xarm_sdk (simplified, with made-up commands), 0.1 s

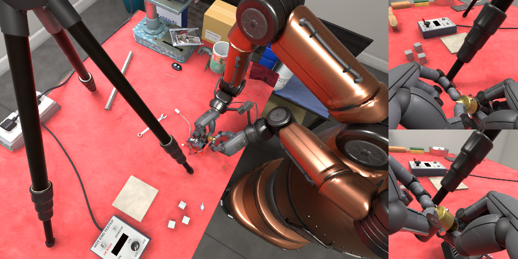R 106 -484 819, 57 41 -71, 71 -69 16, 0, tips 13 40 102, 19 37 103, 4 37 102, -8 37 47. L 101 -462 855, -8 -71 -70, -100 3 9, 1, tips 16 -28 91, 17 -46 92, 5 -38 53, -8 -36 48. Camera 358 -435 1466, -38 -15 -91, -49 87 6
right.set_servo_cartesian([106.4, -484.3, 818.9, 167.1, -43.3, 54.5])
right.set_gripper_position(0)
right.move_thumb(13.0, 40.2, 101.5)
right.move_index(19.2, 36.6, 103.4)
right.move_middle(4.5, 36.6, 101.6)
right.move_ring(-8.3, 36.7, 47.1)
left.set_servo_cartesian([100.7, -461.7, 854.5, 172.5, -45.5, -86.1])
left.set_gripper_position(8)
left.move_thumb(15.9, -28.4, 90.9)
left.move_index(17.5, -46.0, 91.8)
left.move_middle(5.4, -37.6, 53.5)
left.move_ring(-8.5, -35.8, 47.7)

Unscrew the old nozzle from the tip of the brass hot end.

right.set_servo_cartesian([107.1, -484.1, 818.7, 167.3, -43.3, 54.4])
right.move_thumb(21.0, 69.2, 81.6)
right.move_index(9.6, 13.6, 86.0)
right.move_middle(3.9, 26.5, 93.7)
right.move_ring(-8.2, 36.2, 47.1)
left.set_servo_cartesian([99.6, -462.9, 855.7, 150.8, -37.0, -53.0])
left.set_gripper_position(0)
left.move_thumb(16.3, -40.9, 83.8)
left.move_index(17.4, -35.6, 85.5)
left.move_middle(5.4, -37.1, 54.0)
left.move_ring(-8.5, -35.5, 48.1)
